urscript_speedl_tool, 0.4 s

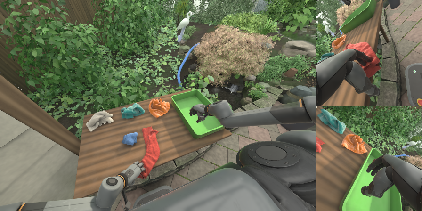R 246 571 421, 0 100 0, -33 0 94, 45, tips 16 16 124, 26 77 125, 6 78 125, -15 78 121. L -123 722 111, -2 100 -1, -57 -3 -82, 82, tips 16 1 124, 28 -99 124, 6 -97 125, -17 -94 121. Base. Camera 745, 0 73 68, 100 0 0

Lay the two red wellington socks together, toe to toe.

speedl(in_tool([0.000, 0.000, 0.000, 0.00, 0.00, 0.00]), a=5) # right
rq_move(135) # right
set_thumb([0.000, 0.000, 0.000]) # right
set_index([0.000, 0.000, 0.000]) # right
set_middle([0.000, 0.000, 0.000]) # right
set_ring([0.000, 0.000, 0.000]) # right
speedl(in_tool([0.000, 0.007, 0.025, 0.54, -0.02, -0.05]), a=5) # left
rq_move(32) # left
set_thumb([0.002, 0.005, 0.000]) # left
set_index([0.001, 0.006, 0.001]) # left
set_middle([0.000, 0.000, 0.000]) # left
set_ring([-0.001, -0.005, 0.000]) # left
set_base([0.000, 0.000, 0.000])
